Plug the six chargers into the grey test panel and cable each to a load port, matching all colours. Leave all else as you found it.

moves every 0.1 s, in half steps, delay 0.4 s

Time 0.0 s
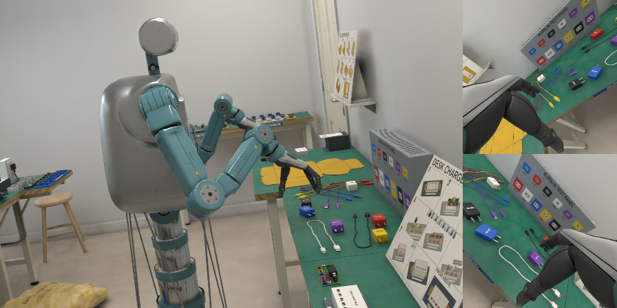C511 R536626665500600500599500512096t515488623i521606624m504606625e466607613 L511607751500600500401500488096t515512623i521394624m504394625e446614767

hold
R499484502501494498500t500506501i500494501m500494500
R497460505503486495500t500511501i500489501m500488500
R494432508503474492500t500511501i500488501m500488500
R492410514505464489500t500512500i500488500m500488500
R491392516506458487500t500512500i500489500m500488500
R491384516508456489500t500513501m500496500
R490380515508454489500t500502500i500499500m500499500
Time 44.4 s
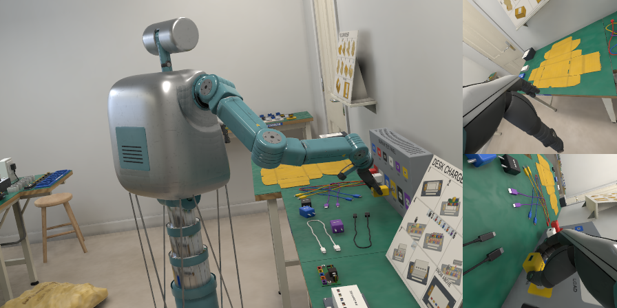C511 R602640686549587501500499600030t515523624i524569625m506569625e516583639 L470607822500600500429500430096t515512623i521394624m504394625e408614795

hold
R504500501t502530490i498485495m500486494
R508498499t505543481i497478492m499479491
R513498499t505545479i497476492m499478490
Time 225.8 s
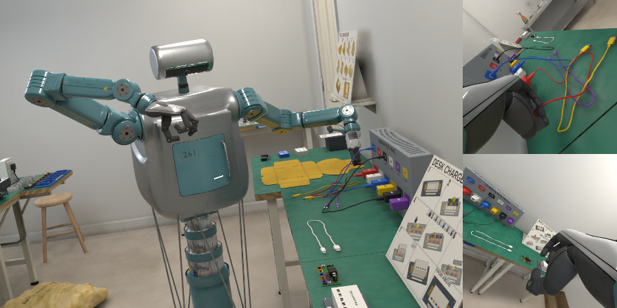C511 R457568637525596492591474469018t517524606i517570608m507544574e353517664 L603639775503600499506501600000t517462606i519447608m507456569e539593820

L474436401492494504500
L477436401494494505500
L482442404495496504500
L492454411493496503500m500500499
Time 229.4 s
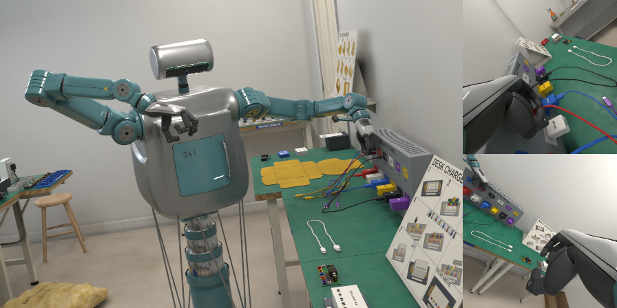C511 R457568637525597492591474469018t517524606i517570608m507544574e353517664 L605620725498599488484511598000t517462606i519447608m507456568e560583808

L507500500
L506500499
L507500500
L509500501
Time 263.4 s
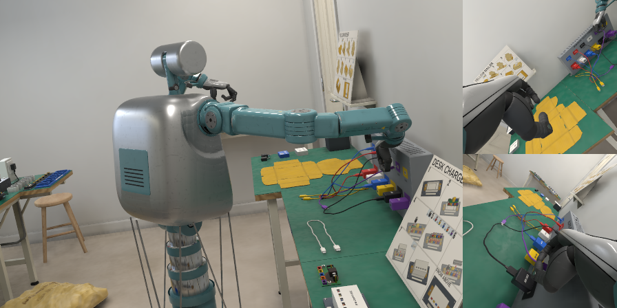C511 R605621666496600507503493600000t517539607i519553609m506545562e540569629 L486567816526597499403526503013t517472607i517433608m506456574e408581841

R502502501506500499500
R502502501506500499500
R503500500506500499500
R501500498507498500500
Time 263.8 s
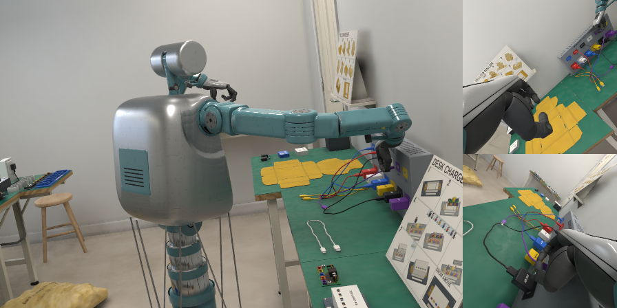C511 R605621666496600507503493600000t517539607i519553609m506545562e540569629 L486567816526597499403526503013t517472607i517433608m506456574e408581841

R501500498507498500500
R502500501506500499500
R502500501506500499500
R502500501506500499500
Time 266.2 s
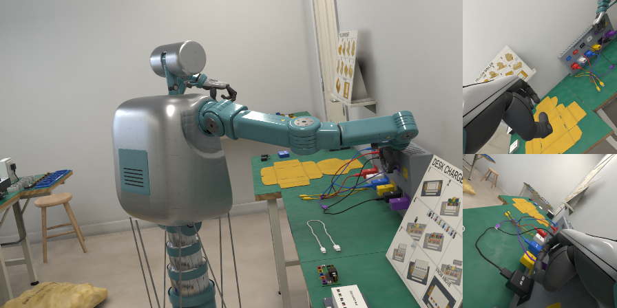C511 R607621667495598521501479598000t519539607i519553609m506545562e543577634 L486567816526597499404526503013t517472607i517433608m506456574e408581841

R520490499500502493500
hold
hold
R510496497e495506497
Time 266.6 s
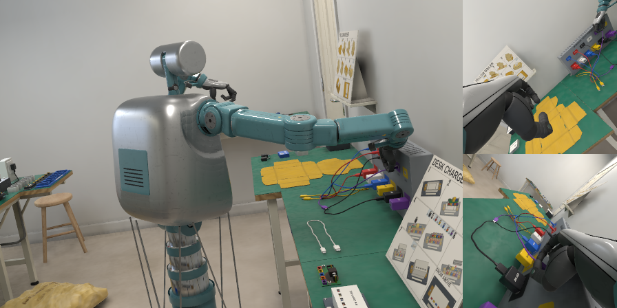C511 R609620666508598520498480598000t521540607i519553609m506545562e540573629 L486567816526597499404526503013t517472607i517433608m506456574e408581841

R504498498e491506491
R503498500e493500493
hold
hold
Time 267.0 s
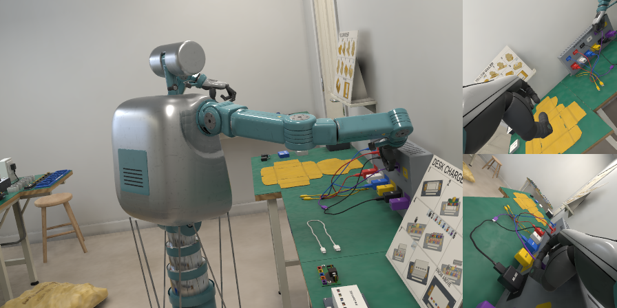C511 R609620667509598520498480598000t522540606i520553609m506545562e540573630 L486567816526597499404526503013t517472607i517433608m506456574e408581841

hold
Rt498513492i502487490m500500501
Rt498505496i501495494m500499505
Rt497495500i499506498m500501508
Rt496491502i498509499m500499509
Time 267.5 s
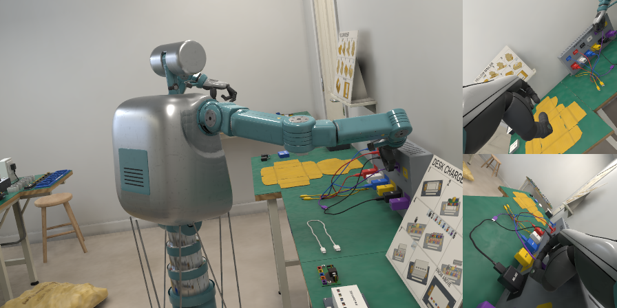C511 R609620667509597520499480598000t521540606i519553609m506545562e539574628 L486567816526597499403526503013t517472607i517433608m506456574e408581841

Rt496490502i498509499m500499508
Rt497492502i498508501m500500502
Rt499497499m500500502
Rt501501499i500500501
R492494501i500498500
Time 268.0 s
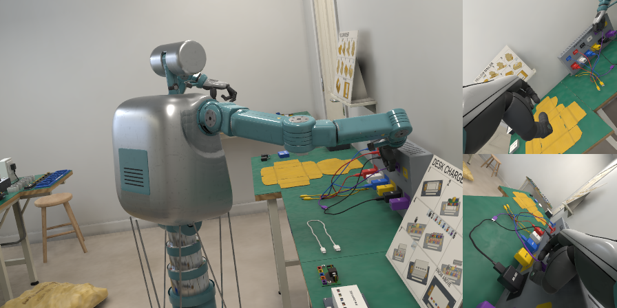C511 R609620666510597520499480598002t519534607i519558607m506544571e539574628 L486567816526597499403526503013t517472607i517433608m506456574e408581841

R480484501
R471476499500502500500
R459474503500512503500
R446474504499526504500
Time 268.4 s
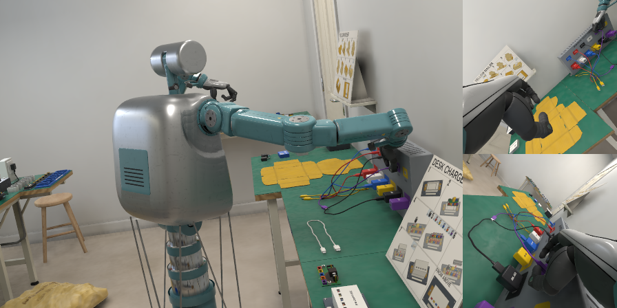C511 R609619667510597521499479598009t517530607i518564608m506544574e539574628 L486568816526597499403526503013t517472607i517433608m506456574e408581841

R437476499497536505500
R436482497495546507500
R437492499497554508500
R436500497499558509500
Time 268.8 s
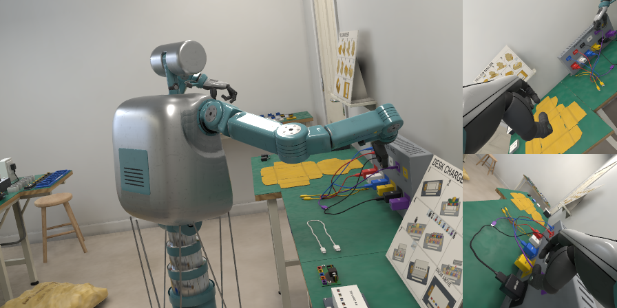C511 R602615667510598520505480598007t518531607i518563608m506544574e533579624 L486568816526597499403526503013t517472607i517433608m506456574e408581841

R435506491499558509500
R432516482496556509500
R430526470496556509500
R430542450497554508500
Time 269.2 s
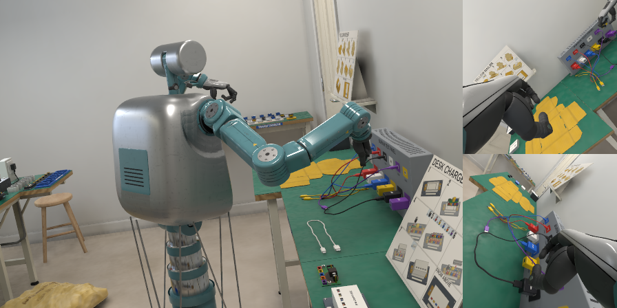C511 R589612666512599513539484590007t518531607i518563608m506544574e515591617 L486568816526597499403526503013t517472607i517433608m506456574e408581841

R431556434497550508500
R434566424497544508500
R436568421497542508500
R438568422497540508500
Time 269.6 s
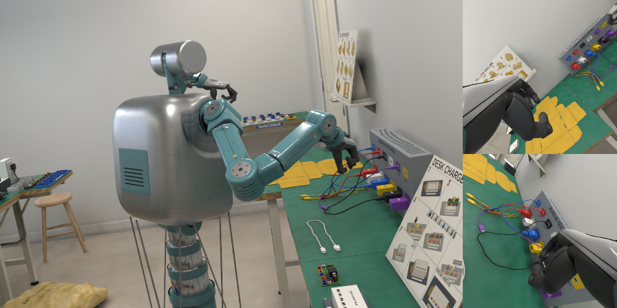C511 R574616661510599505574489567007t518531607i518563608m506544574e496598614 L486568816526597499403526503013t517472607i517433608m506456574e408581841

R439568420497540508500
R439570420497542508500
R441570424497540505500
R452572439497532505500
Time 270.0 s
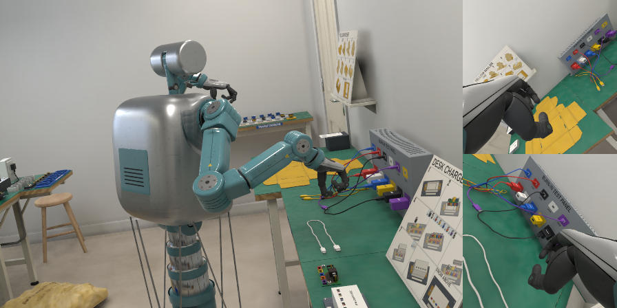C511 R560630645506600501592494539007t518531607i518563608m506544574e472604619 L486567816526597499403526503013t517472607i517433608m506456574e408581841

R467574457498522503500
R483566478
R493552493499504502500
R498528499
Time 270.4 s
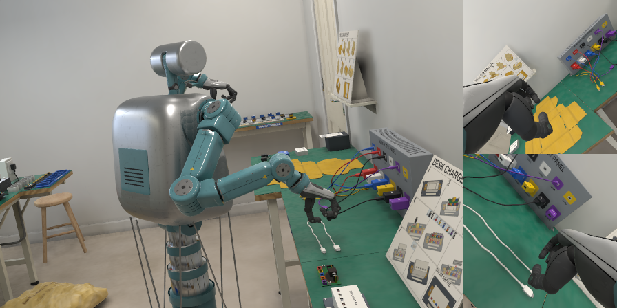C511 R547645628502600498599499511007t518531607i518563608m506544574e454607628 L486567816526597499403526503013t517472607i517433608m506456574e408581841

hold
hold
hold
R503508500498500499500
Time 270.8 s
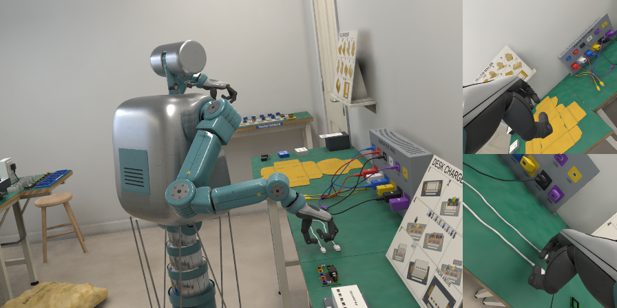C511 R544657624500600498600501503007t518531607i518563608m506544574e449611634 L486567816526597499403526503013t517472607i517433608m506456574e408581841

R503518500
R500522500
R500520500
R500514500
hold
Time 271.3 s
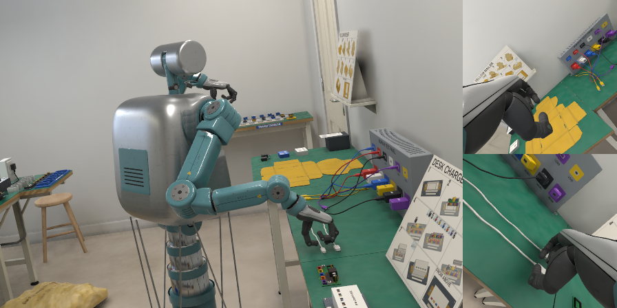C511 R544659624500600497600500504007t518531607i518563608m506544574e450611635 L486567816526597499403526503013t517472607i517433608m506456574e408581841

hold
Rt500503500i501496501
hold
Rt500503500i501496501
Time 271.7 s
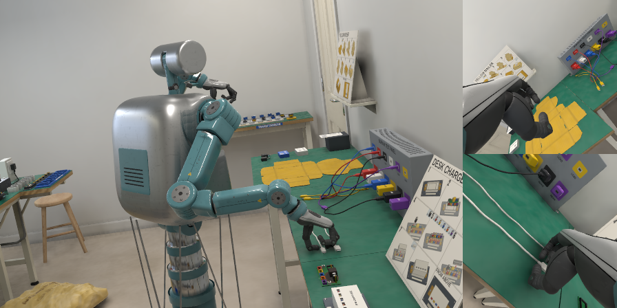C511 R544662624501600497600500504007t518531606i518562607m506544574e450612636 L486567816526597499403526503013t517472607i517433608m506456574e408580841

Rt500503500i500495500
Ri500495500
Rt500502500i500495500
Rt500502500i501496501
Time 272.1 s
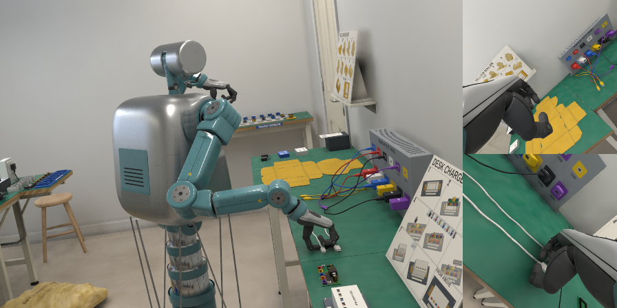C511 R544662624501600497600499504003t518534607i519560608m506544574e450612636 L486568816526597499403526503013t517472607i517433608m506456574e408581841

Rt500503500i501496501
Ri500496500
Rt500501499i500498499
Rt500504498i500496498m500500498
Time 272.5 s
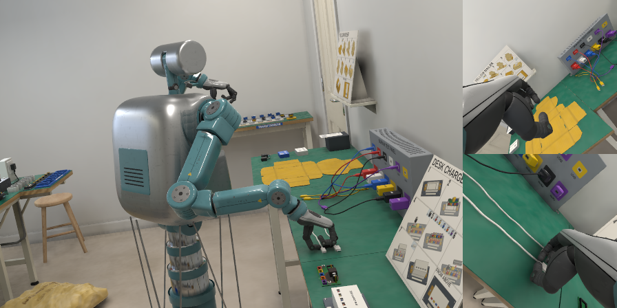C511 R544662624501600497600499504000t518536606i519555607m506544574e450612636 L486568816526597499403526503013t517472607i517433608m506456574e408581841

R498504499t500504497i501495498m500500497
R498488499t500505497i501495498m500500497
R497474498i501494497m500500497
R498464499t501506497m500500497
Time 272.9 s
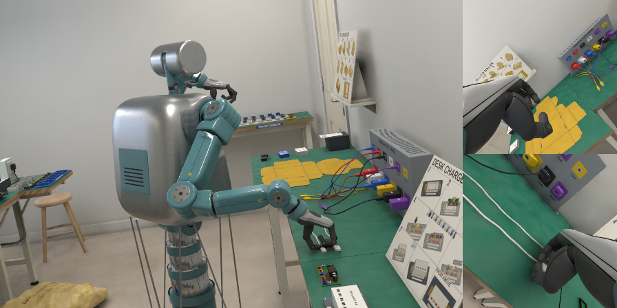C511 R544662624501600497600499504000t518537607i519553608m506544574e450612636 L486568816526597499403526503013t517472607i517433608m506456574e408581841

R500468500t501505498i501495497m500500497
R500480500t501503499i501497498m500500497
Rt500503499m500500497
Rm500500497
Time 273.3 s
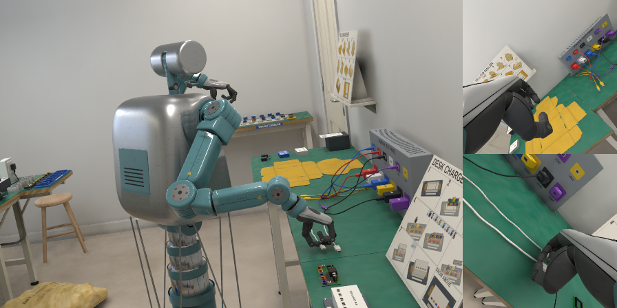C511 R544658624500600497600500503000t518538606i519552608m507544570e450611635 L486567816526597499403526503013t517472607i517433608m506456574e408581841

hold
R503498502500498500500t500504498i500496497
R509478511500492500500t501506497i501494496m500501499
R520458527501482498500i501493496m500501499
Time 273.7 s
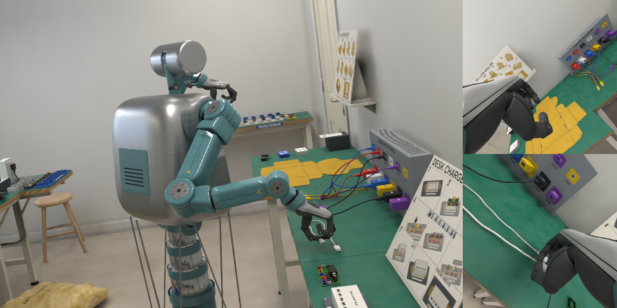C511 R544655624500600497600500503000t518538606i519553608m507544566e449610633 L486567816526597499403526503013t517472607i517433608m506456574e408581841

R540450550504466498500m500501498
R560452571507452497500e571490452
R569454586508444499500e593492451
R573456591508440499500
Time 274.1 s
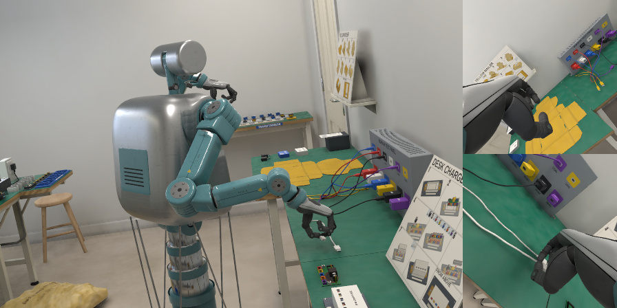C511 R545652626500600497600500508000t518538606i519553608m507544565e450609632 L486567816526597499403526503013t517472607i517433608m506456574e408581841

R573456591508438499500t500504498i501495497
R573454591510438497500t500503499i501496498m500499502
R573454591511440498500
R576454590508440499500m500499503
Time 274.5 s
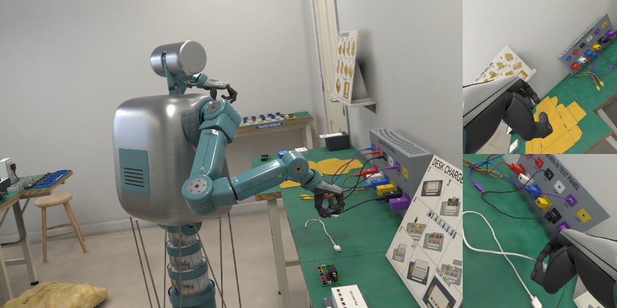C511 R558642641502600502591497541000t518538606i519552608m507545563e463607623 L486568816526597499403526503013t517472607i517433608m506456574e408581841

R576454590508440499500t501504498i501495497m500500503
R575454592510440497500t501505498
R574456589510440497500i501494496
R573458583510446497500t501506497
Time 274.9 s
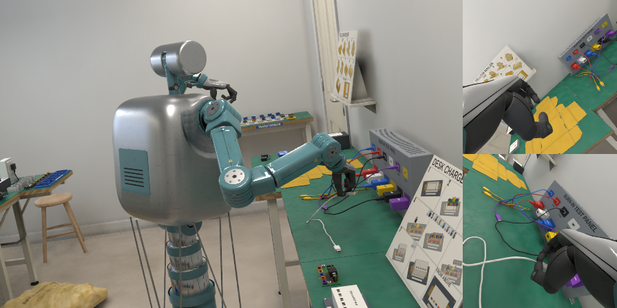C511 R572633658501600508568493573000t517538606i519552608m507544564e490602616 L486567816526597499403526503013t517472607i517433608m506456574e408581841

R566472556507462497500t501507497i501493496
R557486530504480498500i501492495
R550498516501490498500t501508496
R549502507i502491494
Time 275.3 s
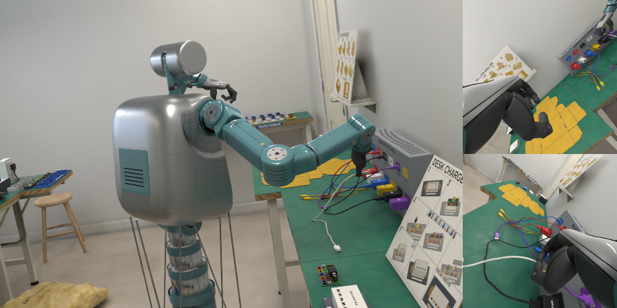C511 R589623680496599515525487596000t518538606i519552608m507544567e520592621 L486567816526597499403526503013t517472607i517433608m506456574e408581841

R540504502t501509495m500500499e529486528
Re516496516
R504502501t501510495i502490493
Ri502490494m500500498
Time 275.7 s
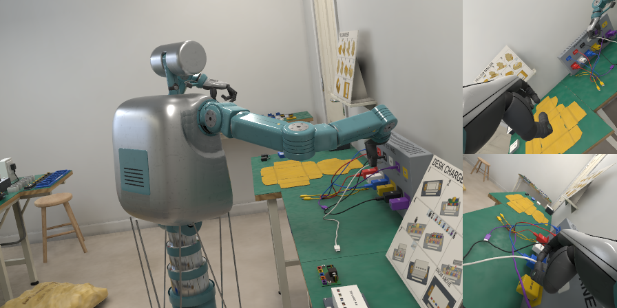C511 R601620686495599516510484598000t518538606i519552609m507544567e538579629 L486567816526597499403526503013t517472607i517433608m506456574e408581841

Rt501507497i502493496m500500497
R502500501
Ri500493495m500501498
Ri499493495
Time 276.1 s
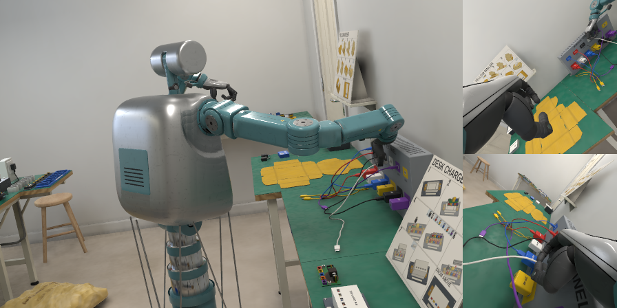C511 R605620686495599516510484598000t517538606i519552609m507544566e541577632 L486567816526597499403526503013t517472607i517433608m506456574e408580841

hold
hold
hold
hold
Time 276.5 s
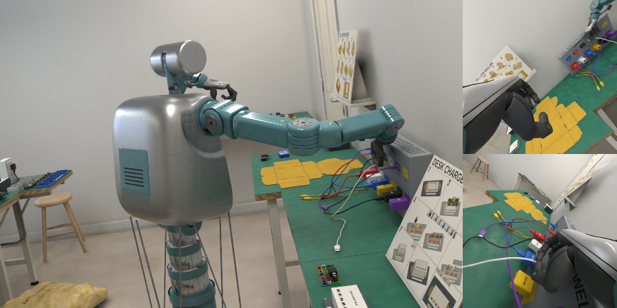C511 R605621686495599516510484598000t517538606i520552609m507545563e541577632 L486567816526597499403526503013t517472607i517433608m506456574e408581841

hold
R503500500500502500500
R506500499502502501500
R506500499500502503500
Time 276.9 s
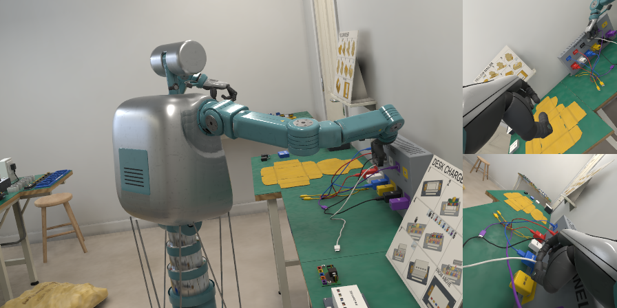C511 R605620686495599516510484598000t517538606i521552609m507545563e541577632 L486567816526597499403526503013t517472607i517433608m506456574e408581841

R506502499
R506500499
R506500499
R506500499
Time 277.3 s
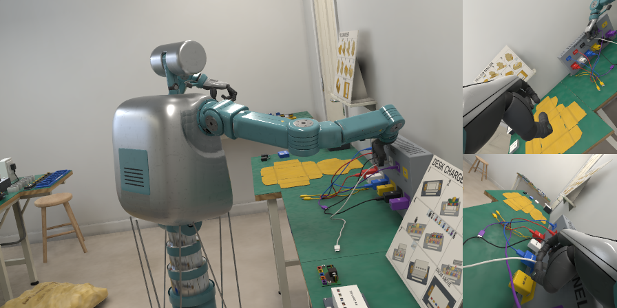C511 R606620686495598517511484598000t517538606i521552609m507545563e542577633 L486567816526597499403526503013t517472607i517433608m506456574e408581841

R507500500t501509495i500491494
R510498500500502497500t501510494i500489493
R510496500500502490500t501511493i500488492
R513494499500502483500t501513492i500488491
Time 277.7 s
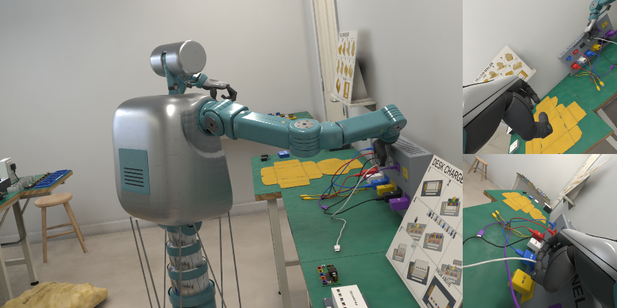C511 R607621686494598516511484598000t517538607i521552609m507545563e543578634 L486567816526597499403526503013t517472607i517433608m506456574e408581841

R514494498501500478500t501515491i501486490
R517492497502500480500i502485489
R521492498500502486500
R524492497501504491500
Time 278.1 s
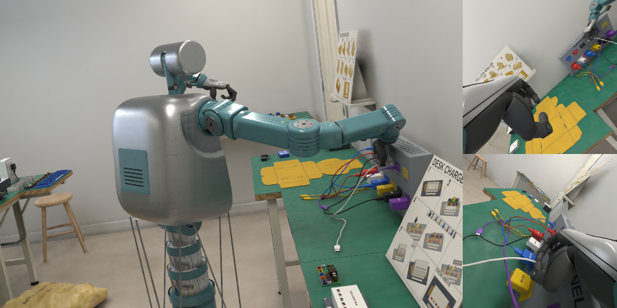C511 R607620686498599516511484598000t518538607i521552609m507545563e542578634 L486567816526597499404526503013t517472607i517433608m506456574e408581841

R527492497
R530492496
R530492496501504496500
hold
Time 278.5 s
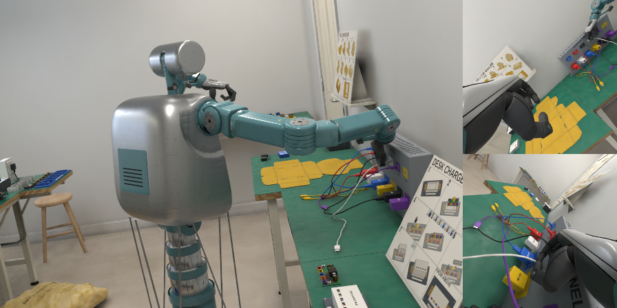C511 R607620686507598516508483598000t519538606i519552609m507545563e540576630 L486567815526596499404526503013t517472607i517433608m506456574e408581841

R522494496
R517496500e497486493
R516496499
hold
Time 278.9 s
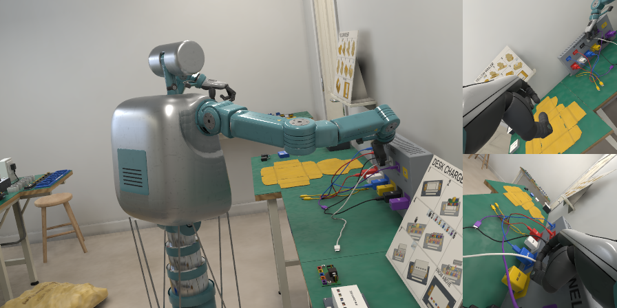C511 R607620686508598516508483598000t519538606i520552609m507545563e540576630 L485567815526596499404526503013t517472607i517433608m506456574e408581841

hold
hold
hold
hold
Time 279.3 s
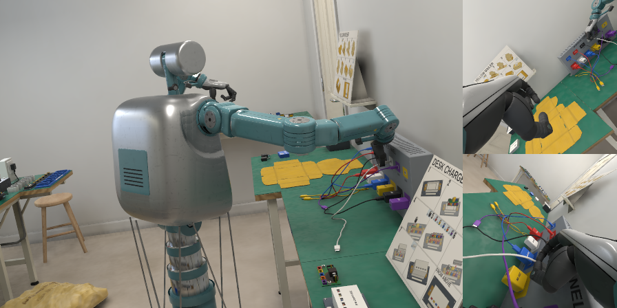C511 R607620686509598516508483598000t519538606i519552609m507545563e539575629 L486567816526597499404526503013t517472607i517433608m506456574e408581841

hold
hold
hold
hold
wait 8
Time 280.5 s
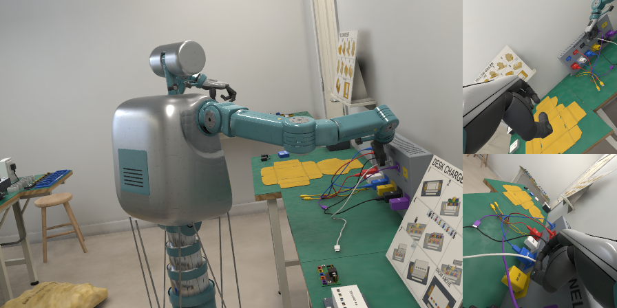C511 R607620686509598516508483598000t519538606i519552609m507545563e539575629 L486567816526597499404526503013t517472607i517433608m506456574e408581841

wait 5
R513496499
R507496500501502498500
R503498500
R500498500500500500500
R497498500
R494498501
hold
